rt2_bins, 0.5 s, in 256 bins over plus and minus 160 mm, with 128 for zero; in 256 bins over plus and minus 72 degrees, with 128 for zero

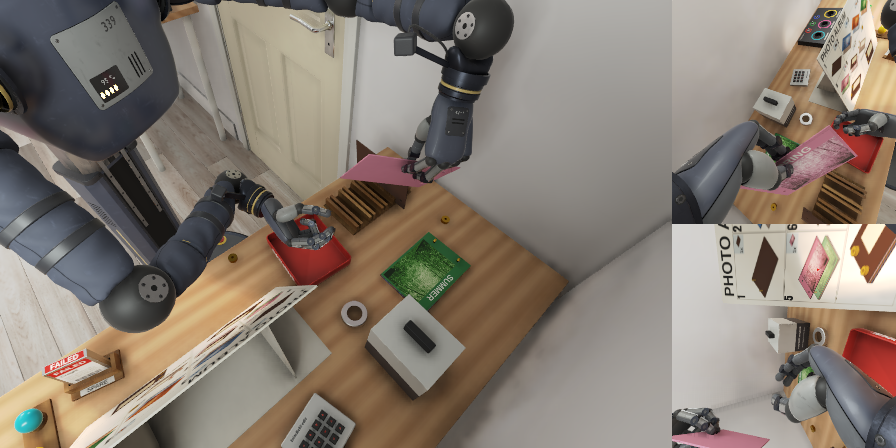R 483 17 183, 88 36 31, 48 -65 -59, 18, tips 15 31 124, 23 64 126, 6 63 125, -10 41 66, -21 39 59. L 602 110 309, -35 19 -92, -44 83 34, 0, tips 14 -41 124, 24 -52 126, 6 -53 125, -10 -43 56, -22 -42 51. Base. Camera 640 -339 743, -20 53 -82, 92 40 3

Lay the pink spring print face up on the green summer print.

0 128 128 128 128 128 128 207 128 128 128 128 128 128 128 128 128 128 128 128 128 128 128 149 106 92 136 136 152 255 128 128 128 128 128 128 128 128 128 128 128 128 128 128 128 128 128 128
